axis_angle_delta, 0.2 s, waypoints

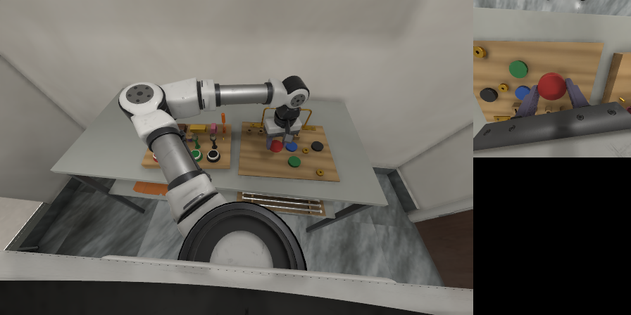R 631 -121 122, 0 0 -100, -23 97 0, 52. Base. Head 4 56. Camera 241 5 598, 56 4 -83, 7 -100 0

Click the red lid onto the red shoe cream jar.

position: -0.4 5.8 0.8; rotation: 0.01 -0.01 1.00 3.0; gripper: 4.2
base: 0.0 0.0 0.0
